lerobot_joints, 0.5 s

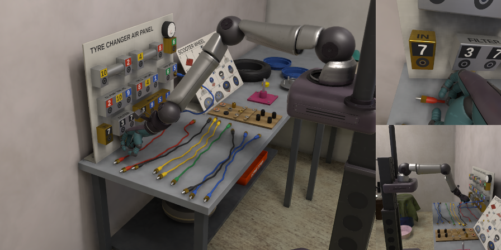R joints 3 90 42 72 37 -35 -29, 677 261 832, 17 44 -88, 93 -37 -1, 11, tips 17 28 106, 17 65 108, 7 43 74, -10 40 66, -21 39 59. Torso joints 845. Base. Camera -173 1310 1616, 44 -78 -45, -87 -50 1
{"j1.pos": 2.8, "j2.pos": 90.3, "j3.pos": 41.7, "j4.pos": 71.7, "j5.pos": 37.0, "j6.pos": -35.1, "j7.pos": -28.7, "grip.pos": 11, "thumb_x.pos": 17.2, "thumb_y.pos": 28.3, "thumb_z.pos": 106.3, "index_x.pos": 17.4, "index_y.pos": 65.4, "index_z.pos": 107.6, "middle_x.pos": 6.5, "middle_y.pos": 43.2, "middle_z.pos": 74.3, "ring_x.pos": -9.9, "ring_y.pos": 39.9, "ring_z.pos": 65.8, "little_x.pos": -21.4, "little_y.pos": 38.6, "little_z.pos": 59.3, "t1.pos": 844.7, "forward.pos": 0.0, "left.pos": 0.0, "turn_left.pos": 0.0}

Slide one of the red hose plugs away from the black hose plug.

{"j1.pos": -2.7, "j2.pos": 92.1, "j3.pos": 42.2, "j4.pos": 65.7, "j5.pos": 49.2, "j6.pos": -43.8, "j7.pos": -32.4, "grip.pos": 11, "thumb_x.pos": 17.0, "thumb_y.pos": 28.4, "thumb_z.pos": 106.7, "index_x.pos": 17.2, "index_y.pos": 65.9, "index_z.pos": 107.4, "middle_x.pos": 6.5, "middle_y.pos": 43.1, "middle_z.pos": 73.8, "ring_x.pos": -9.9, "ring_y.pos": 39.8, "ring_z.pos": 65.8, "little_x.pos": -20.5, "little_y.pos": 38.6, "little_z.pos": 58.9, "t1.pos": 842.9, "forward.pos": -0.1, "left.pos": 0.0, "turn_left.pos": 0.0}
